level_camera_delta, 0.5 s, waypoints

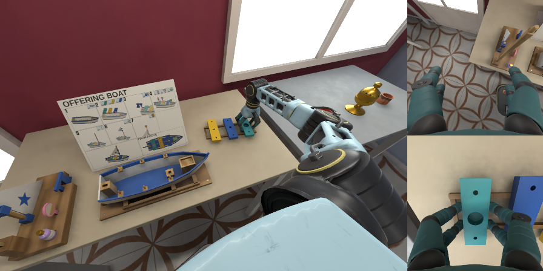R 219 593 569, 0 100 0, -99 0 -16, 37, tips 19 -26 130, 19 28 131, -19 27 131, -19 -26 131. L -568 262 -60, -37 89 28, 78 13 61, 112, tips 19 66 131, 19 -66 131, -19 -66 131, -19 66 131. Base. Camera 617, 0 76 65, 100 0 0

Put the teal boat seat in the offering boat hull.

R452421468499498501485t500525490i500460480m500460480r500538482 L500500500 B500500500
